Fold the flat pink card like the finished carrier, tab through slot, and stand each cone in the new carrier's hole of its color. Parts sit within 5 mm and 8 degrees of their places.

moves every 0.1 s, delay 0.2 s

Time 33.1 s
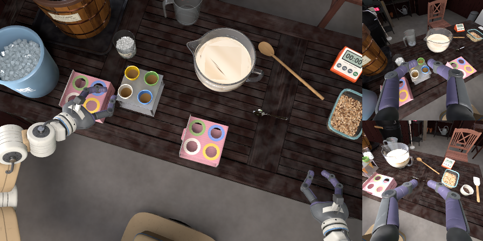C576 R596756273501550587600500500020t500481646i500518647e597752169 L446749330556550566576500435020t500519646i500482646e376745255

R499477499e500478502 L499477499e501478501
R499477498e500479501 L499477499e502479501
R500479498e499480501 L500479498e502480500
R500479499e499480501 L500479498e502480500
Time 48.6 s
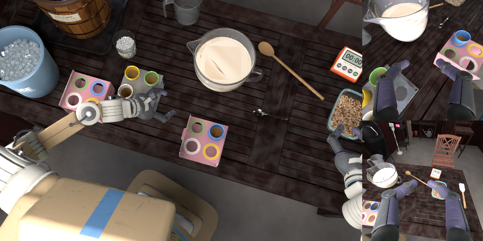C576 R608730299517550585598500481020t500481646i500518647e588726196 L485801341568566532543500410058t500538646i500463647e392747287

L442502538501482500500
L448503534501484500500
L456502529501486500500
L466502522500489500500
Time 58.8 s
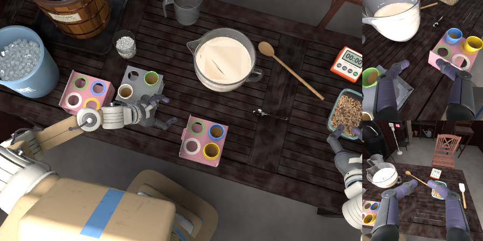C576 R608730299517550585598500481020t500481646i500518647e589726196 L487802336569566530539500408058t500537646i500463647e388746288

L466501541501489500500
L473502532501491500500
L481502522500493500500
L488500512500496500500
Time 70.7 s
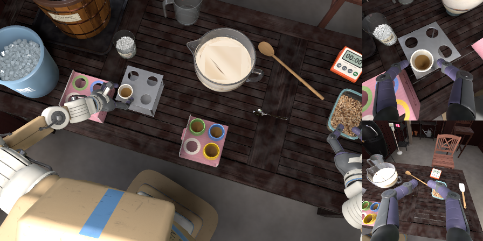C576 R608730299517550585598500481020t500481646i500518647e588726196 L446813353545574549574500432062t500540647i500461647e373740282

hold
hold
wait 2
Lt500495500i500505500
hold
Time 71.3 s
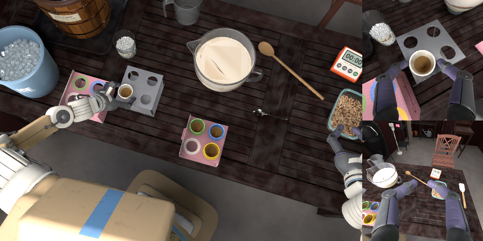C576 R608730299517550585598500481020t500481646i500518647e588726196 L447816354545574549574500432062t500540647i500461647e377742284

Lt500495500i500505500
Lt500494500i500505500
Lt500494500i500505500
Lt500494500i500506500
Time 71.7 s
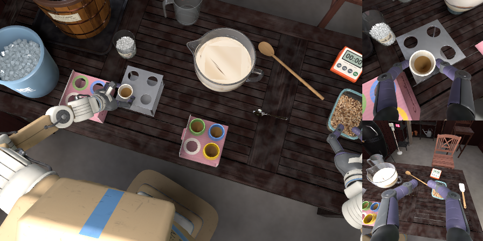C576 R608730299517550585598500481020t500481646i500518647e588726196 L447816354545574549574500432053t500535647i500466647e377742284

Lt500498499i500502499
Lt500495498i500507498
L499497499t500494498i500509498
L499487499
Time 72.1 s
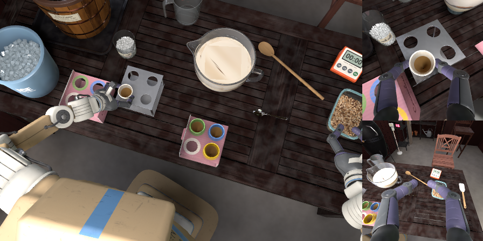C576 R608730299517550585598500481020t500481646i500518647e588726196 L447816354545574549574500432047t500531646i500468647e377742284

L499475499i500509498
L500463499
L500454499
L503443500e484483515
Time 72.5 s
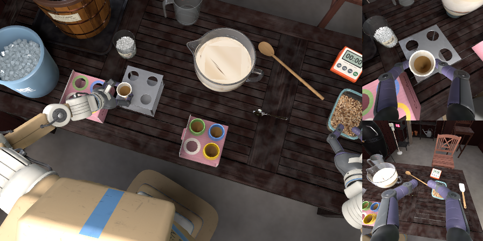C576 R608730299517550585598500481020t500481646i500518647e588726196 L447810354545574549574500433045t500530646i500468646e374740284

L509439498500502500500e489482523
L529451496500508500500e507491529
L548467492500515500500
L559483484500518500500
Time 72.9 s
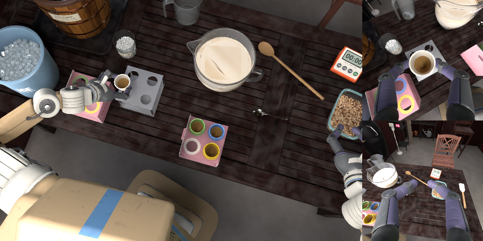C576 R608730299517550585598500481020t500481646i500518647e588726196 L450787354546574549572500431045t500530646i500469646e368734289

L561491474499520500500
L557496464499519500500
L552498457500519499500
L547498452500519499500
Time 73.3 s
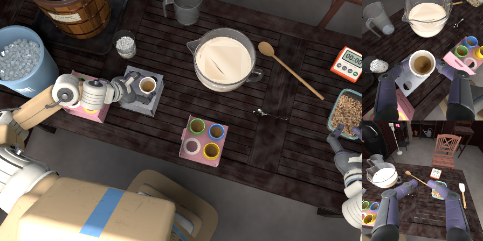C576 R608730299517550585598500481020t500481646i500518647e588726196 L475781346556575535553500415045t500530646i500469646e381737299

L544497448500519500500
L541497445499519500500
L537498445499518499500e531507500
L530502449499516499500e525506497
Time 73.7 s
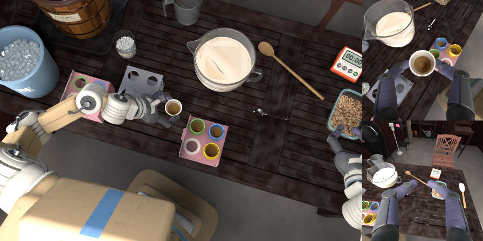C576 R608730299517550585598500480020t500481646i500518647e588725196 L493781329563575522532501405045t500530646i500469646e395742300

L522506458500513500500
L513511473500509500500
L505514487
L500510496500502499500
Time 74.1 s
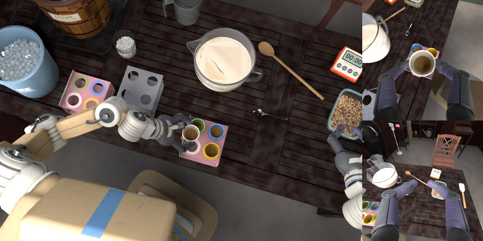C576 R609730299517550585598500481020t500481646i500518647e589726196 L507783306566575505508500400045t500530646i500469646e406745298

hold
hold
hold
hold
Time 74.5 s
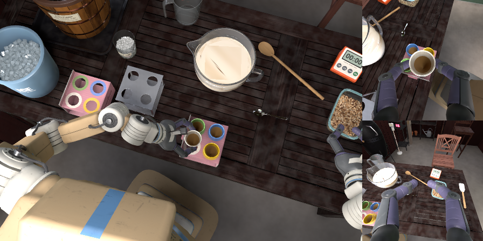C576 R608730299517550585598500481020t500481646i500518647e588726196 L508786304567574503505500400045t500530646i500469646e406746296

hold
L498499500
hold
L497499500
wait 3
L499511500
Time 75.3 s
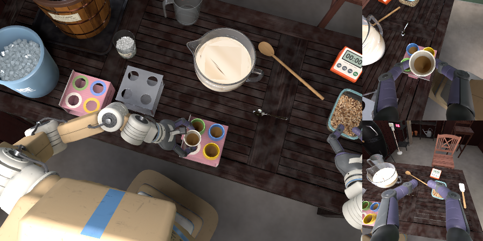C576 R608730299517550585598500481020t500481646i500518647e588726196 L508786305567574504505500400045t500530646i500469646e405746296

L499524500
L498537500
L498543500500500500500
L498542500
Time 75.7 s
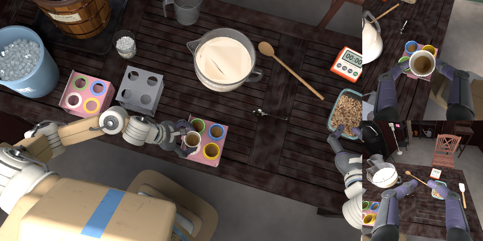C576 R609730299517550585598500481020t500481646i500518647e589726196 L508791305567574503505500400045t500530646i500469646e405747294

L498534499
L498527499
L498520499
L498514500
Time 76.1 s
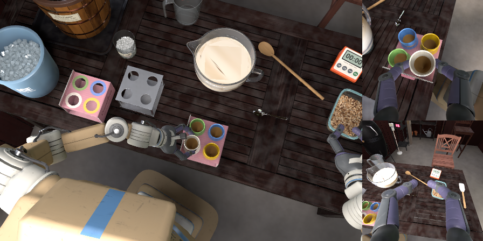C576 R609730299517550585598500481020t500481646i500518647e589726196 L508810305567574503505500400045t500530646i500469646e405749290

L498510500
L498506500
hold
hold
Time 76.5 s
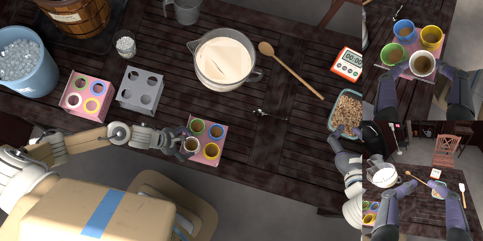C576 R608730299517550585598500481020t500481646i500518647e588726196 L508815305567574503505500400045t500530646i500469646e407749288

hold
Lt500497499i500504499
Lt500501500i500501500
Lt500502500i500498500
Lt500504500i500496500
Lt500504500i500495500
hold
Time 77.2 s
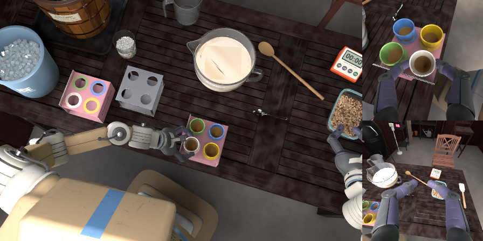C576 R608730299517550585598500481020t500481646i500518647e588726196 L508816305567574503505500400047t500532646i500468646e407749288

Lt500503500i500498500
hold
L497495499
L493488499e492497505
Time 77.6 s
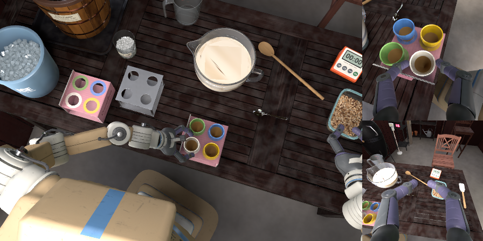C576 R608730299517550585598500481020t500481646i500518647e588726196 L508816305567574503505500400056t500537646i500463646e407749288

L488480499
L484475500
L480469499
L475464499
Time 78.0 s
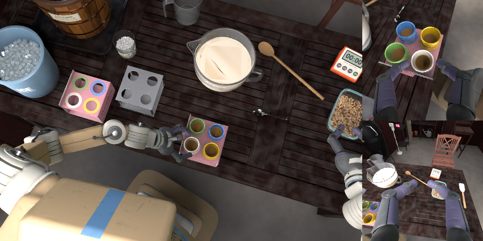C576 R609730299517550585598500481020t500481646i500518647e588725196 L505811305567574504505500400057t500537646i500463646e403749289

L472463499
L472465499
L478472499
L484480499
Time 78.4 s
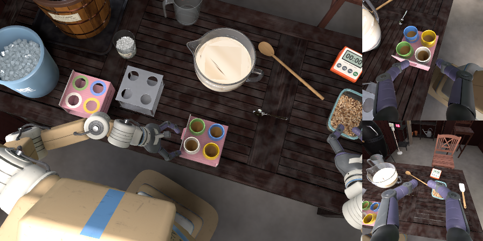C576 R608730299517550585598500481020t500481646i500518647e588726196 L495797304567574504505500400057t500537646i500463646e393746291

L490489499
L495495499
L498498499
hold
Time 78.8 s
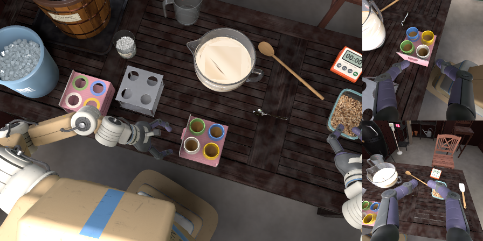C576 R608730299517550585598500481020t500481646i500518647e588726196 L489790304567574504505500400057t500537646i500463646e386742293

hold
hold
hold
hold
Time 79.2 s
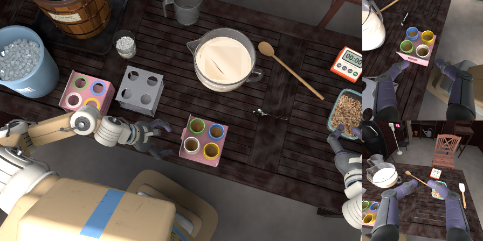C576 R608730299517550585598500481020t500481646i500518647e588726196 L489790304567574503505500400057t500537646i500463646e386742294

hold
hold
hold
hold
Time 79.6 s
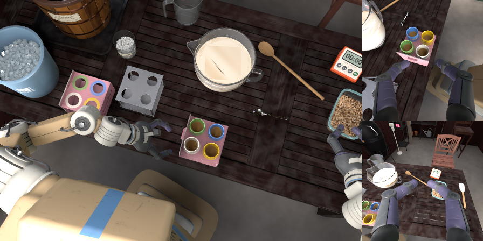C576 R608730299517550585598500481020t500481646i500518647e588726196 L489790304567574503505500400057t500537646i500463646e386742294

done
